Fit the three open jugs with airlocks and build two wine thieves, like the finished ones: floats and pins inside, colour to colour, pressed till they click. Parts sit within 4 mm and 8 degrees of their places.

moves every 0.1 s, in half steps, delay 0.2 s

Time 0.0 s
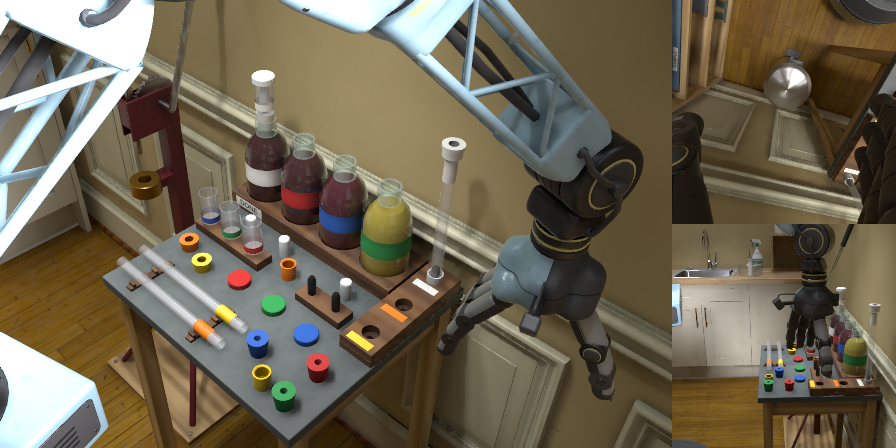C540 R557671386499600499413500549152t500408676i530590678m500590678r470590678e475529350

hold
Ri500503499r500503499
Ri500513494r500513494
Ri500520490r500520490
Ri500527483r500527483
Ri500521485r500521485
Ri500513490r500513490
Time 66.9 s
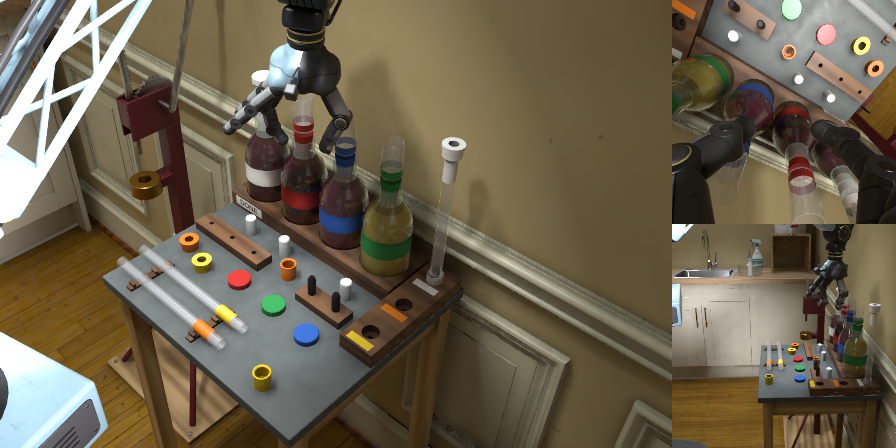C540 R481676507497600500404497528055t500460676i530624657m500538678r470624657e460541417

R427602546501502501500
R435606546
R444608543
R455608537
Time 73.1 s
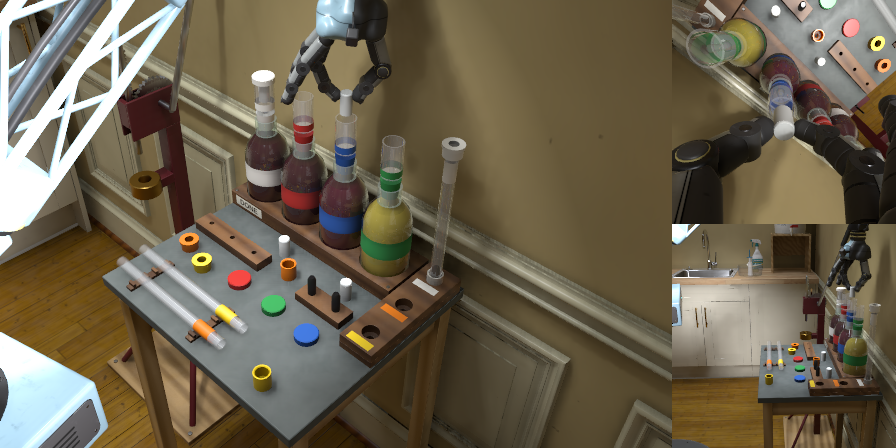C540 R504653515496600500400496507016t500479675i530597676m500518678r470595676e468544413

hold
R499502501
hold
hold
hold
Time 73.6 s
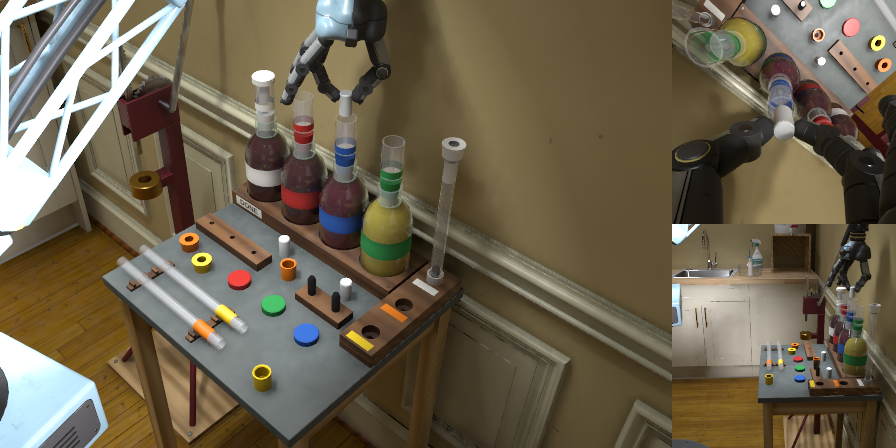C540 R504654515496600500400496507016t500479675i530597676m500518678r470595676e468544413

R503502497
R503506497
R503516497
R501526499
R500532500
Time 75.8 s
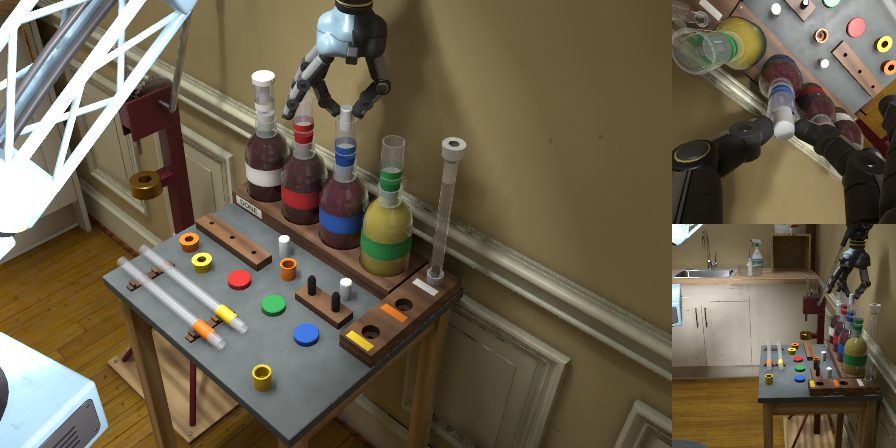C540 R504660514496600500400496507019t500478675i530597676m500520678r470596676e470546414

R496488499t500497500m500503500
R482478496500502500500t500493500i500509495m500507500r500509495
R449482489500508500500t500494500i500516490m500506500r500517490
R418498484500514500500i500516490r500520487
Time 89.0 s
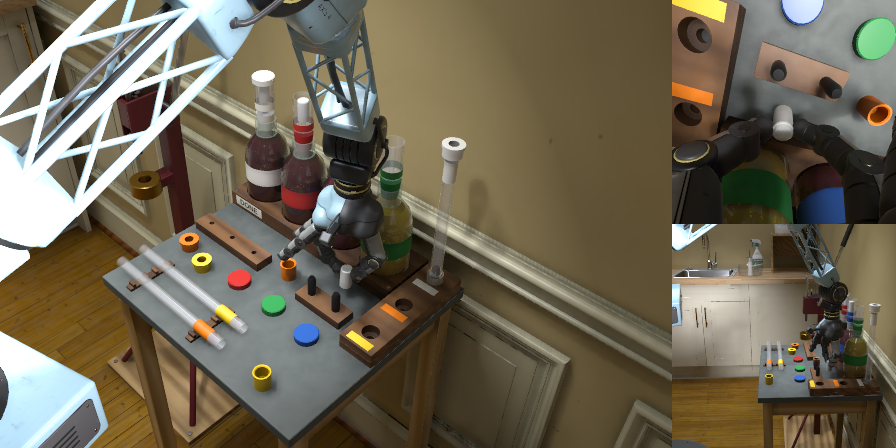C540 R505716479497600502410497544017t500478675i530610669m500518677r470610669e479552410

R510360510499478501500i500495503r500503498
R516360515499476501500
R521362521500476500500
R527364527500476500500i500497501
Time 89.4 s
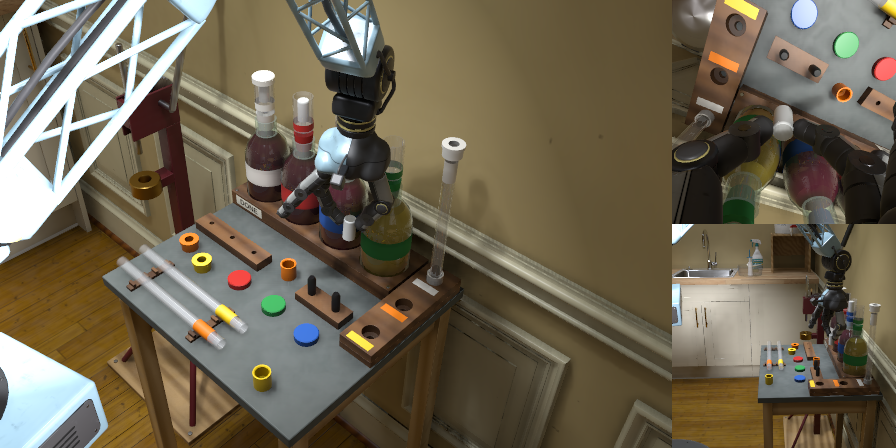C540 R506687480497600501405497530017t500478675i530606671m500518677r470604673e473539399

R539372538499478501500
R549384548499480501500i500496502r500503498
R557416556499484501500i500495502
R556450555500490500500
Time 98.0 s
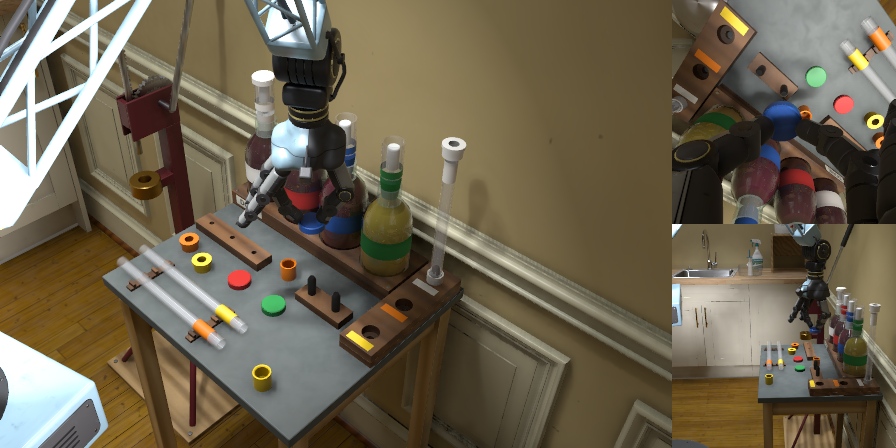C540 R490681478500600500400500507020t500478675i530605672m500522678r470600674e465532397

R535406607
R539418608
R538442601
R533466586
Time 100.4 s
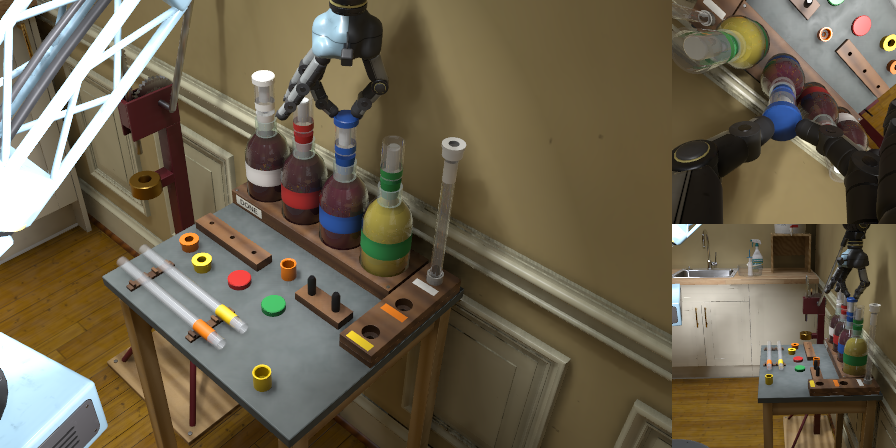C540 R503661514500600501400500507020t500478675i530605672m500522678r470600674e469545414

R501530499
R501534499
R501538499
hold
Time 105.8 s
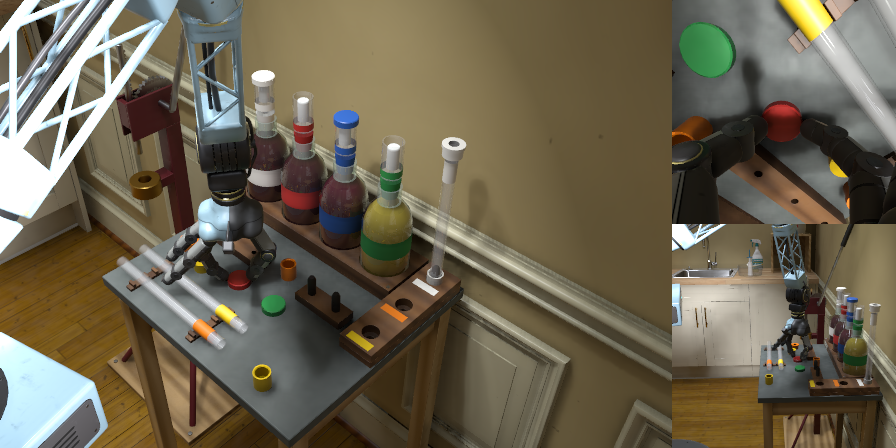C540 R454734488501600500400501498031t500472675i530622659m500526678r470624657e456560439

Rt500500501
hold
Rt500501501i500502498m500498500
R499500499t500504500m500494500
R499502499500502503500t500506500
R499502499m500499500
Rt500506499
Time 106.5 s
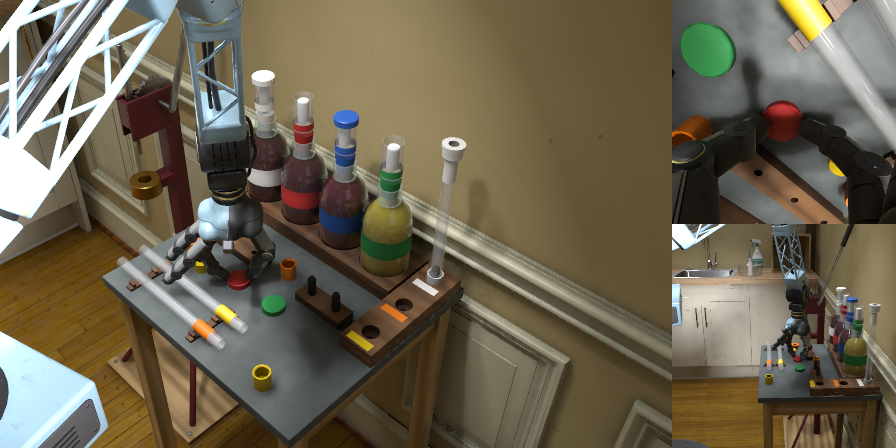C540 R454734488500600500400500498027t500474676i530621660m500524679r470624657e457560439

Rt500507499m500499499
Rt500506498i500502498m500488497r500498502
Ri500500499r500495504
R500502500i500499500m500488497r500494505
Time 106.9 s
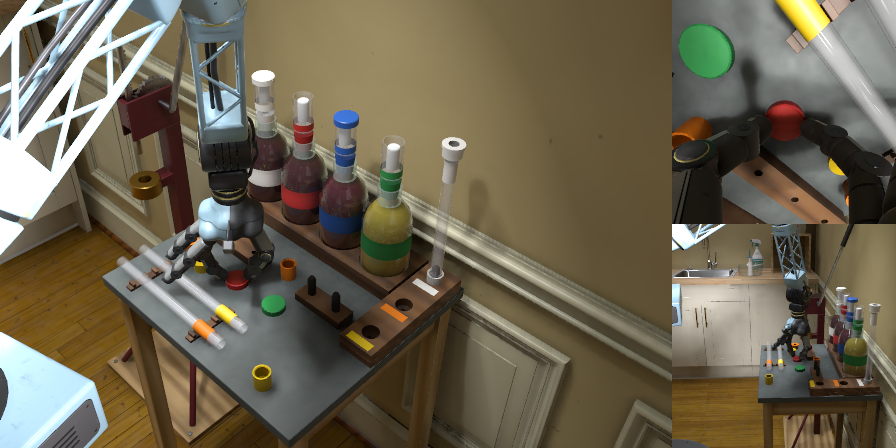C540 R454734488499600500400499498023t500478676i530621660m500525679r470624657e458560438

R500502500t500505498i500499500m500489496r500493505
R500498500i500501499m500488496r500494505
R499476499t500507498i500502499m500487496r500494504
R499448499i500502499m500486495r500494504
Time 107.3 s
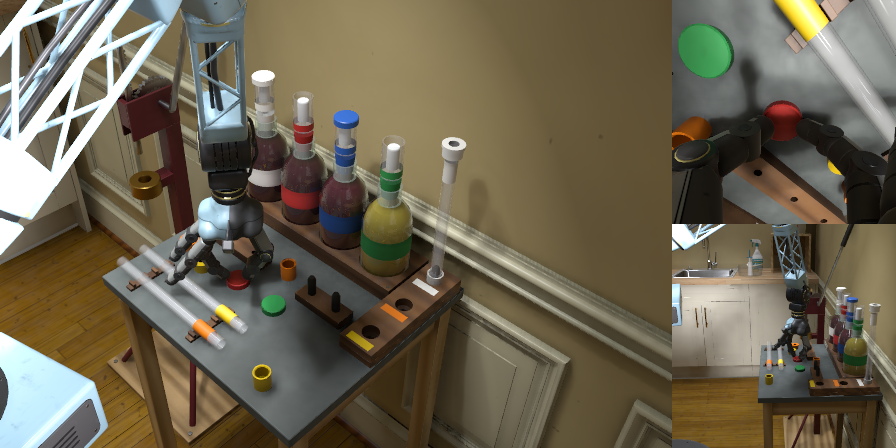C540 R454734488499600500400499498021t500478676i530614666m500522678r470616663e458560438

R496408501t500508497i500501499m500485495r500493505
R496380507t500510496i500499501m500485494
R502364518i500499501m500484494r500495504
R510362527t500511496m500482493r500495503
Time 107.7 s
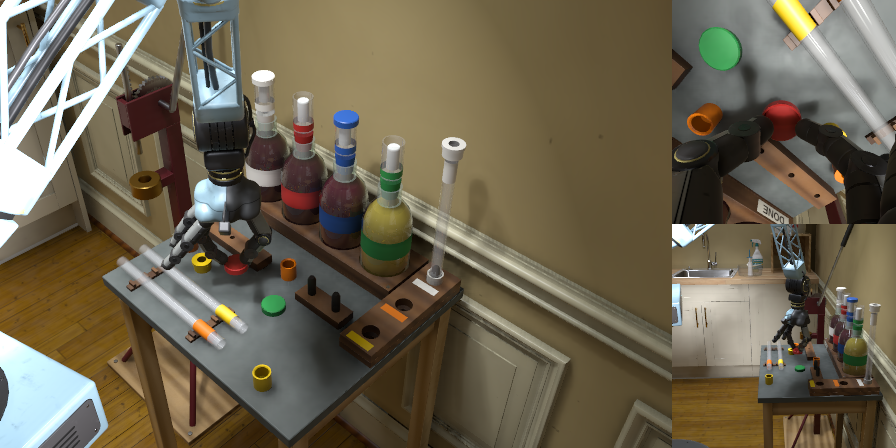C540 R453717489500600500400500498020t500477676i530613667m500521678r470609669e457548429

R520366542t500512496i500498501m500481493
R529370553t500513495m500480492r500497502
R539378563i500499501m500479492r500496502
R549384570t500514495i500501499m500478491r500496502
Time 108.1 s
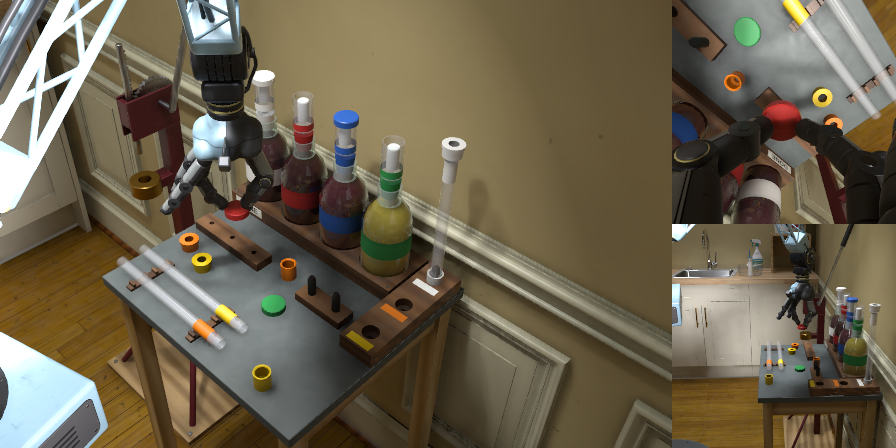C540 R457689496500600500400500498020t500477676i530609670m500521678r470604672e455536416

R555394579t500515494i500502499m500477490r500496502
R560402584500500500500i500501499m500476490r500496502
R566412590
R570422594i500500499r500496502
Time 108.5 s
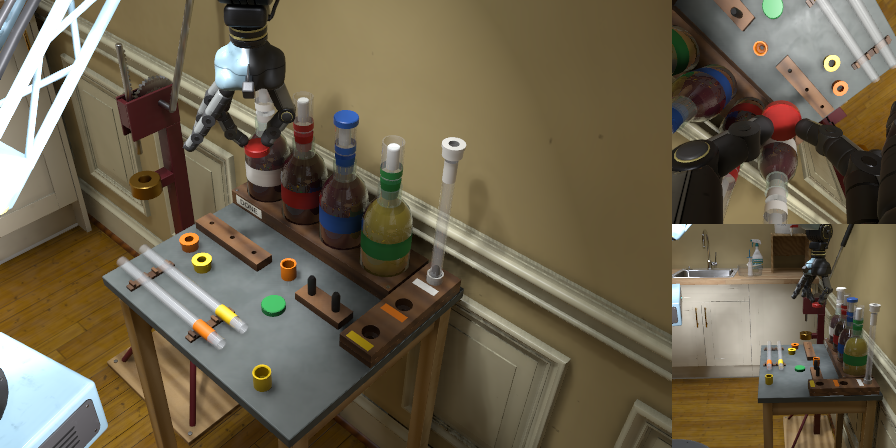C540 R468667512499600500400499498020t500477676i530608670m500521678r470599674e457536414

R567444588i500496502r500497501
R562468577i500494504
R542498552i500492504
R523518528
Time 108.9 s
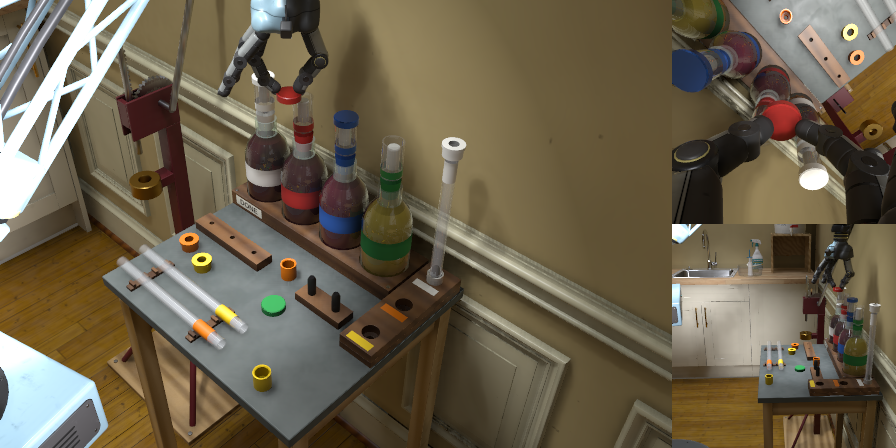C540 R481654529499600499400499498020t500477676i530605672m500521678r470595676e460545423

R509520511
Ri500496502
hold
hold
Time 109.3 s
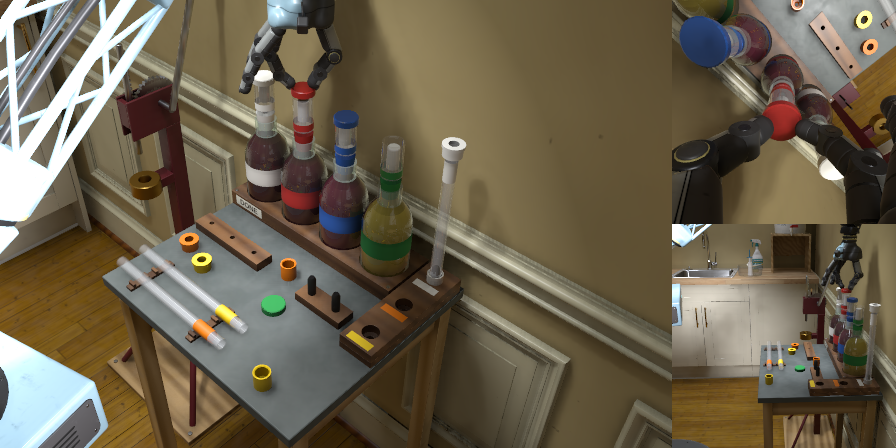C540 R484657533499600500400499498020t500477676i530598675m500521678r470595676e462550426

R500502500
R499504499
R499508499
R499510499
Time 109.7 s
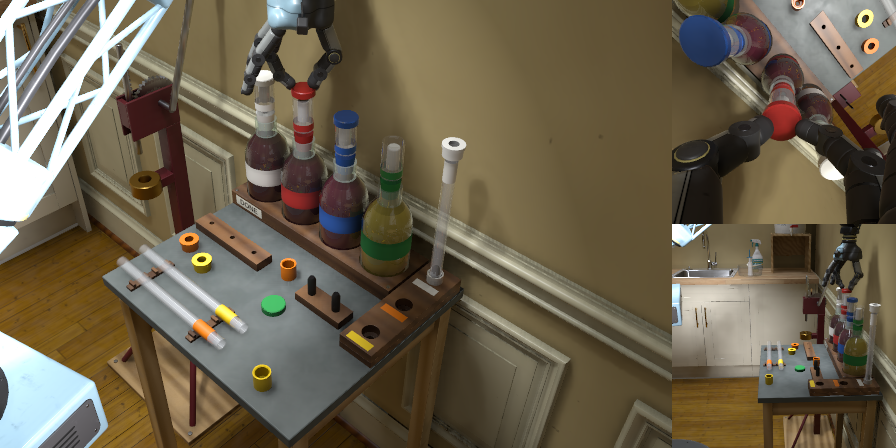C540 R484658533500600500400500498020t500477676i530595676m500521678r470595676e462549426

R500512500
R500512500
R500512500
R500512500
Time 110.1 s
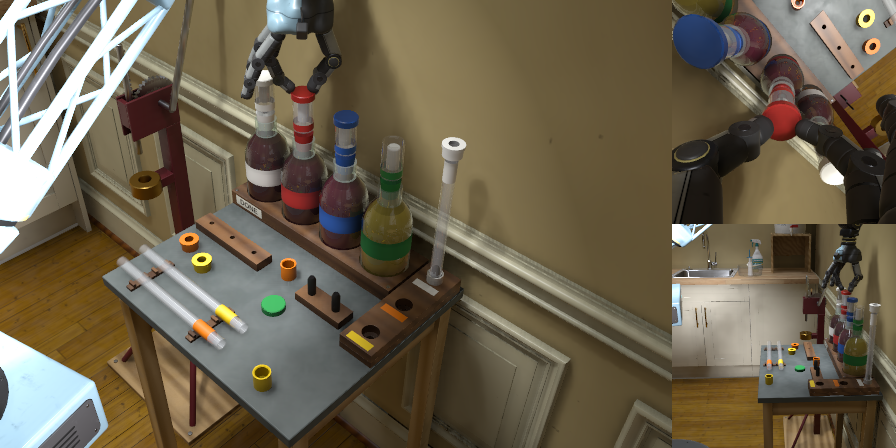C540 R484660533500600500400500498020t500477676i530595676m500521678r470595676e462550427

R500512500
R499514499
R499518499
R501524499
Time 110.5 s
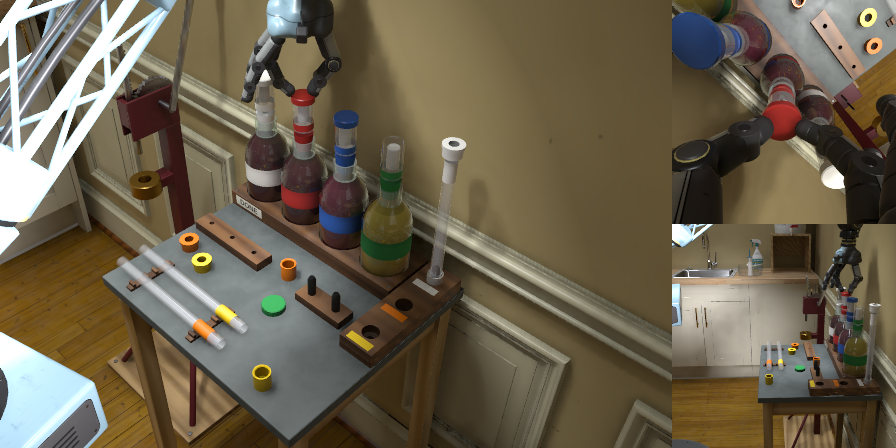C540 R484661533500600500400500498020t500477676i530595676m500521678r470595676e462550427

R501528499
R501532499
R501536499
R501538499
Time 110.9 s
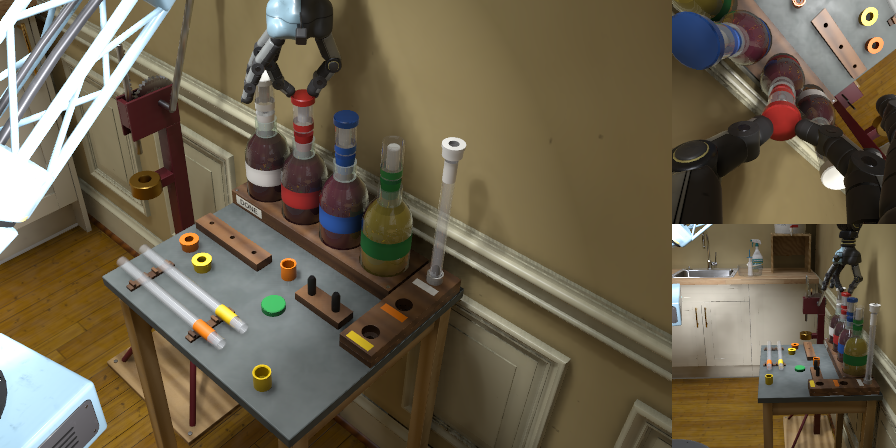C540 R484661533500600501400500498021t500477675i530595676m500521678r470595676e462550427

hold
R503504503500500500500
R501504501499500501500
hold
hold
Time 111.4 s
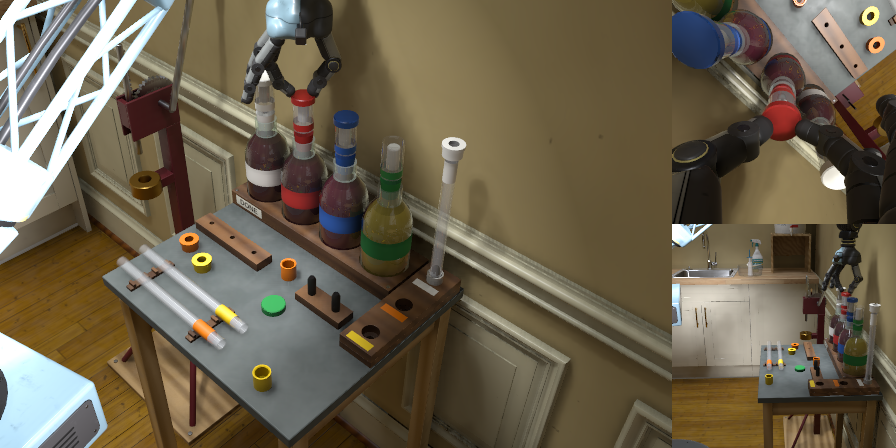C540 R484661533500600501400500498021t500477675i530595676m500521678r470595676e462550427

hold
hold
R500502497499500501500m500477491
R500500497t500510497i500507496m500483494r500507496
Rt500502499i500520488m500495498r500520489
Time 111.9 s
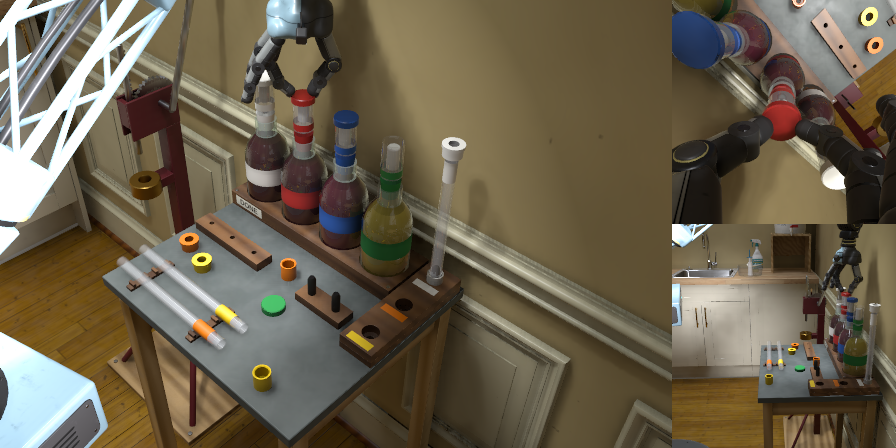C540 R484661533500600500400500498021t500477675i530595676m500521678r470595676e462550427

Rt500495500i500520488m500504500r500522487
Rt500494500i500516489m500505500r500516489
R500496497t500494501i500513490m500506501r500512490
R499482496t500494501m500503500r500508493
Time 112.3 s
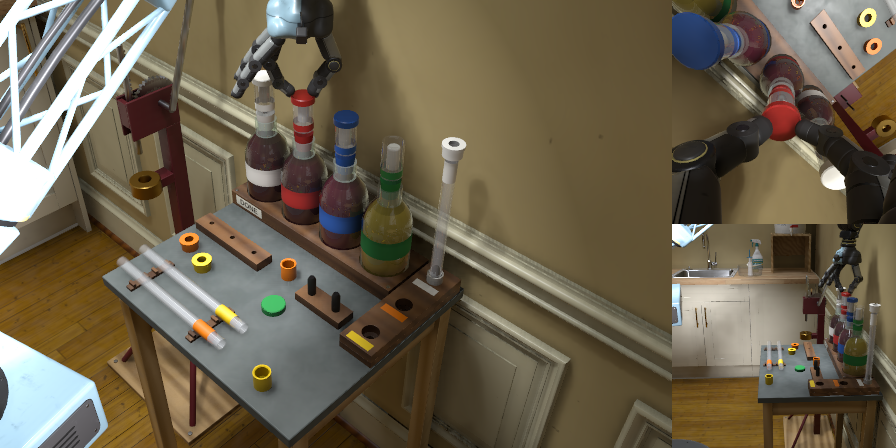C540 R484661533499600500400499498025t500475675i530616664m500523678r470616664e462550427

R497472489500502500500t500497501m500501500
R487486465500506500500t500500501
R478516437500510500500t500501500
R472550414500516500500
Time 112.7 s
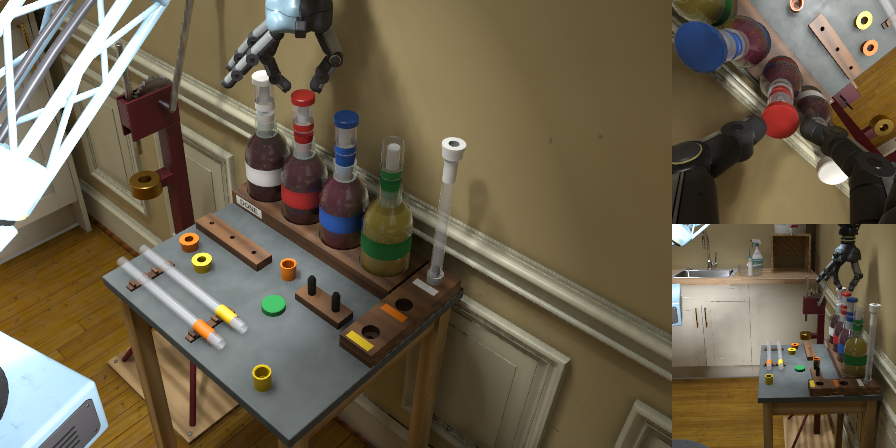C540 R483658530500600500400500500032t500470676i530625657m500526678r470624657e461547424

R469574403500520500500
R471590401499524501500
R475596406499526501500
R479600410499528501500
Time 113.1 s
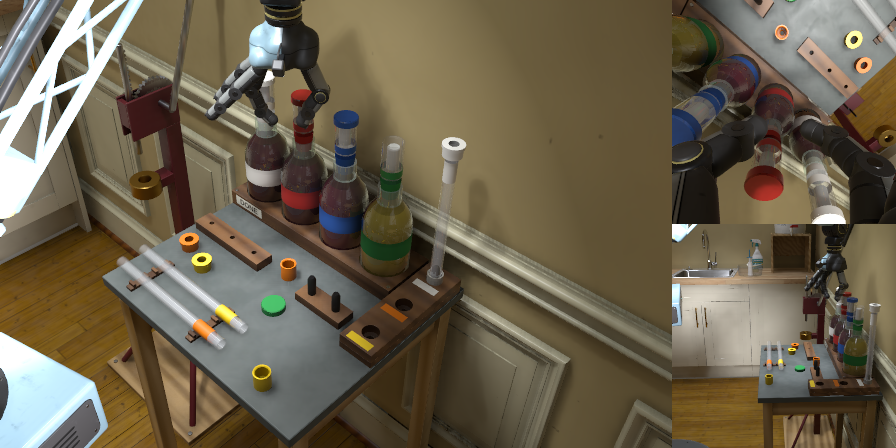C540 R476672511500600500401500514031t500471676i530625657m500526678r470624657e459538416

R481604414500528500500
R484606417500528500500
R488608418500528500500
R492612422499528501500
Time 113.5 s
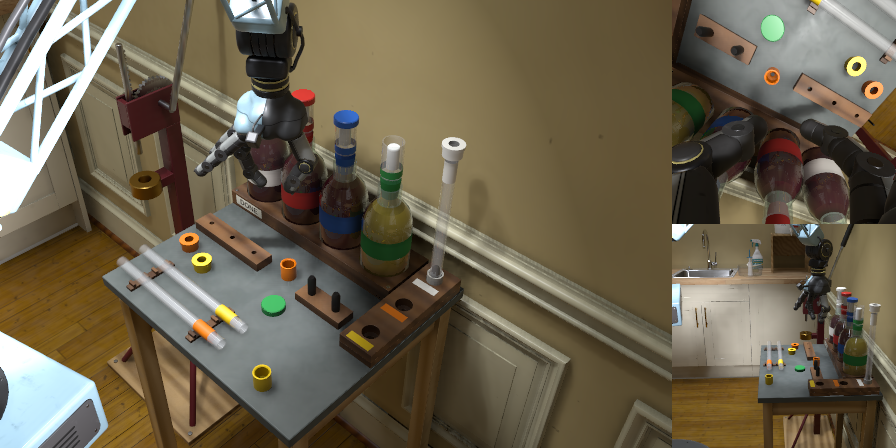C540 R472693493500600500406500534031t500471676i530625657m500526678r470624657e458538416

R494614427499526501500
R498612434500522500500
R501604442500516500500
R501582459500510500500
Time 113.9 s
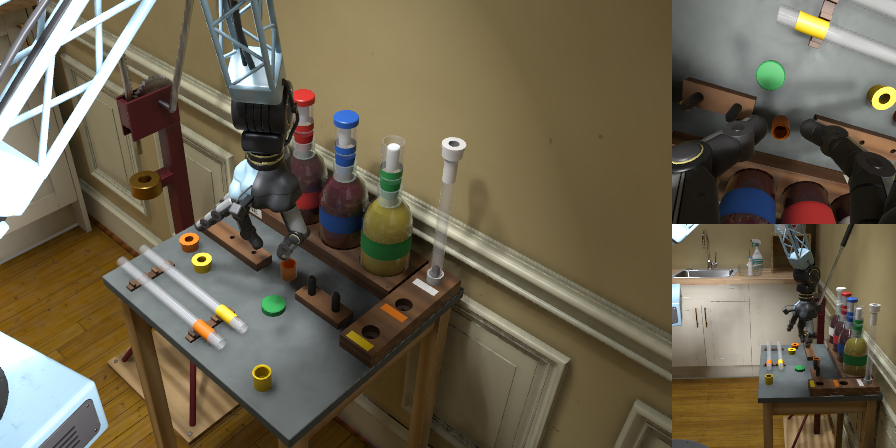C540 R471717477499600500414499551031t500471676i530625657m500526678r470624657e461545423

R503558475500506500500
R501528490
hold
hold
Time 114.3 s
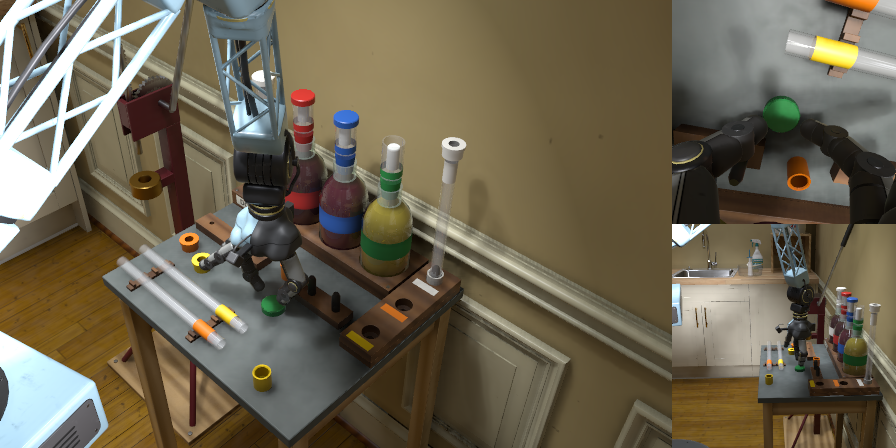C540 R471730471499600500417499556031t500471676i530625657m500526678r470624657e463553429

hold
R501500501
R501504504
R500508506
R499510504499502499500
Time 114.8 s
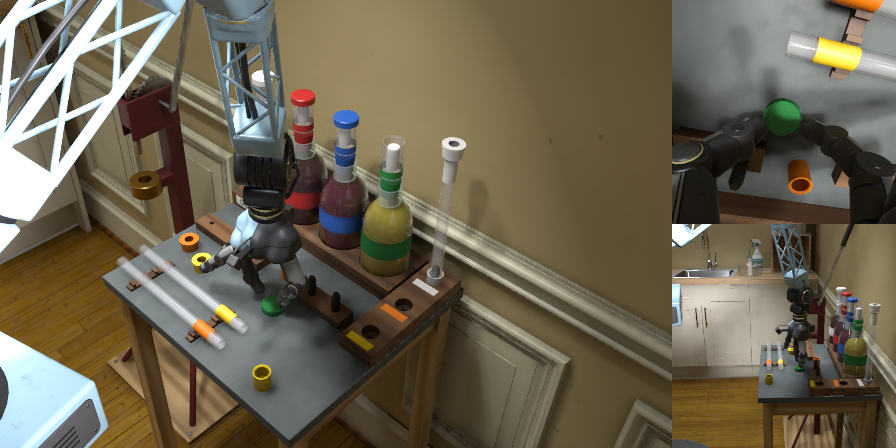C540 R471730471499600500417499555031t500471676i530625657m500526678r470624657e463553429

R501512501
R500512500
R500512500
R500512500
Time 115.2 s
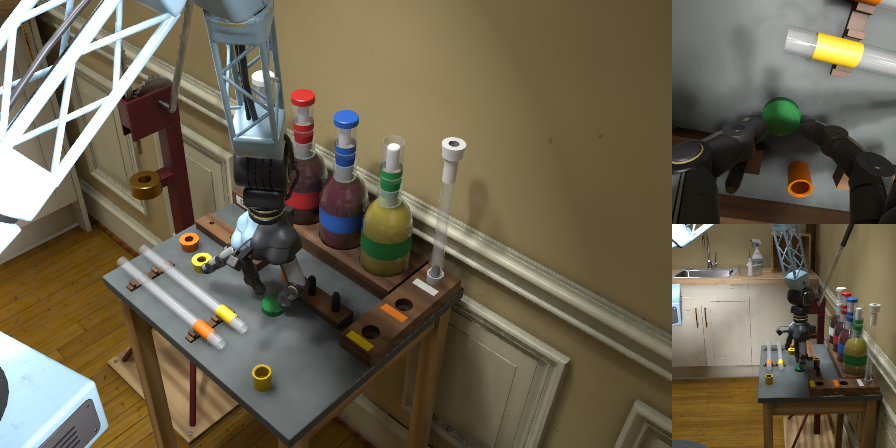C540 R472732472500600499417500556031t500471676i530625657m500526678r470624657e462555431

R500512500
R500510500
R500506500
R500500500
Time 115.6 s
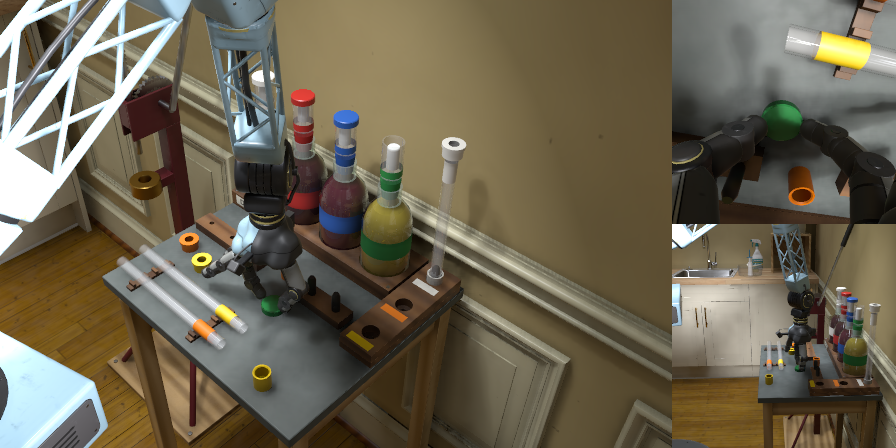C540 R472734472500600499417500556031t500472676i530625657m500526678r470624657e462557432

hold
Rm500499500
hold
Rt500501500
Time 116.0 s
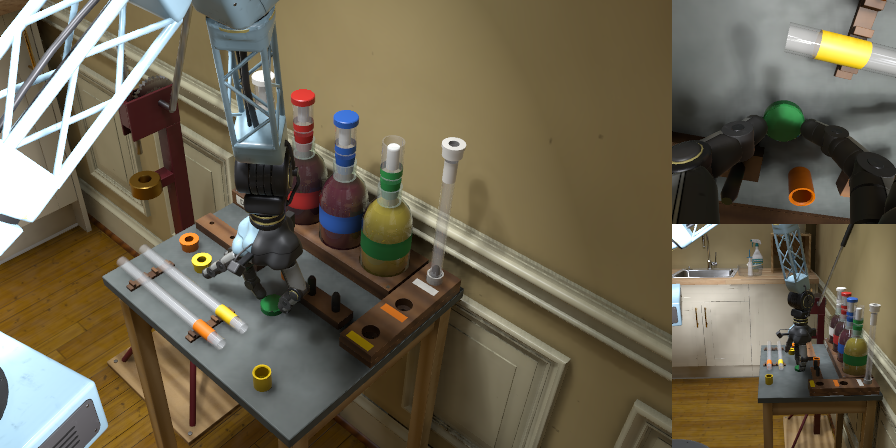C540 R472734472500600499417500556032t500471676i530625657m500527678r470624657e462557432

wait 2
R497500500t500505499i500498501m500492498r500498502
R494500500503498500500i500497503r500496504
Ri500496504r500495504
Rt500505499i500493505m500494499r500493506
Ri500496503r500494505
Rt500505499i500499501m500493498r500494505
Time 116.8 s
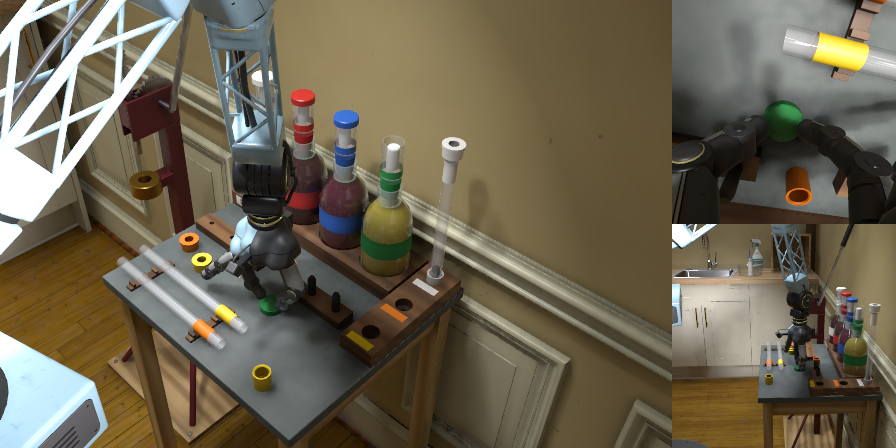C540 R471734472500600500417500555025t500474675i530621660m500523677r470620661e462556432

Rt500504499i500503498m500493498
Rt500504499i500502498r500497502
R500502500m500492497r500498501
R500500500t500505498i500498501m500491496r500498501
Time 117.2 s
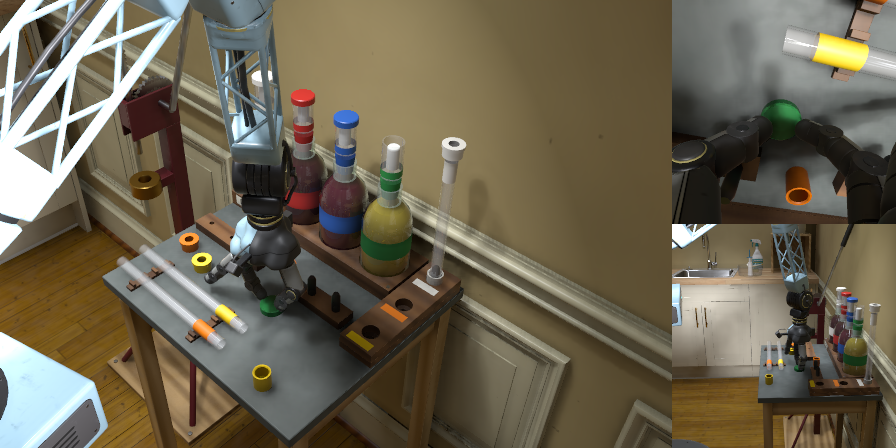C540 R471734472500600500417500555021t500477675i530616664m500521677r470614666e462556432

R500484500t500506498i500494504m500489496r500496502
R500460497500498500500t500507498i500492505m500489496r500494503
R506424491500492500500t500508497i500492505m500488495r500494504
R511396486500488500500t500509497i500493504m500487495r500495503
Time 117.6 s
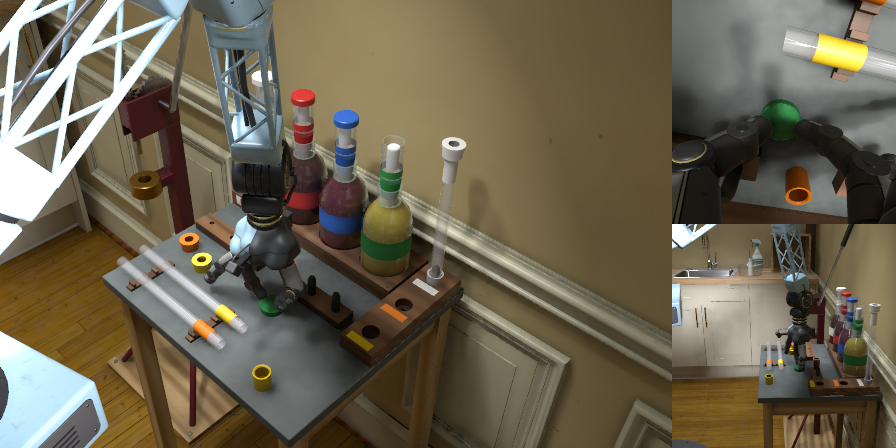C540 R471732472500600500417500555021t500476675i530612667m500520677r470609669e461553430

R521380487500484500500i500493504m500486495r500495503
R531376491500480500500t500510496i500494503m500484494r500495502
R542380502499478501500t500511496i500495503m500483494r500496502
R552384509499476501500t500512496i500496502m500482493r500496502
